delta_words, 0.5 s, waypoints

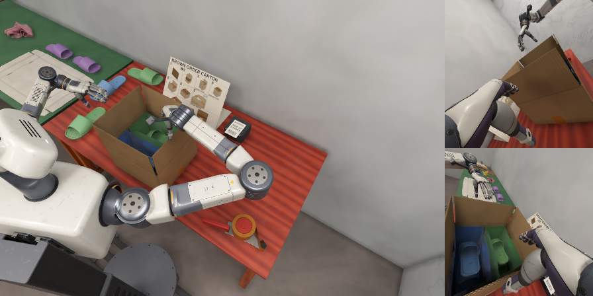R -201 816 699, -23 97 9, -28 -16 95, 96, tips 15 -12 123, 21 105 125, 4 106 126, -13 106 122, -28 101 104. L -584 906 912, 47 88 -5, -87 47 11, 96, tips 15 12 123, 21 -105 125, 4 -107 126, -12 -106 122, -28 -104 102. Base. Camera 1200, 3 81 59, 100 -3 0

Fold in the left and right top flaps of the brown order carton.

R right 45 down 28 away 24 tipaway 19 ccw 10 tipleft 2t500500501i500501500m500500500r500500500l499503499 L right 13 down 39 away 5 tipaway 1 cw 3 tipleft 4t500499500i500499500m500500499r500501500l500500500 B500500500
